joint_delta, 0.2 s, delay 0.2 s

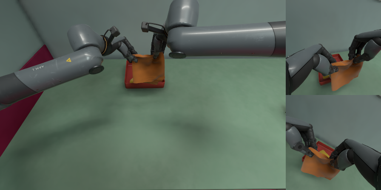R joints 98 66 -88 118 63 -59 88, 612 -49 237, 8 18 -98, 100 0 8, 0, tips 15 41 122, 24 55 125, 6 57 125, -13 50 121. L joints 55 63 -51 119 53 -48 88, 614 33 225, 7 -65 -76, -100 -2 -8, 0, tips 17 -34 124, 24 -51 125, 6 -51 126, -13 -48 121. Torso joints 584. Base. Head 0 49. Camera 128 0 537, 66 0 -75, 0 -100 0

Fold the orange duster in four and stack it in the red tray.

R497482503461486514483500t504515494i499490496m500495498r500500500 L517480498459499511476499t501481494i499511496m500507496r500500500 B500500500
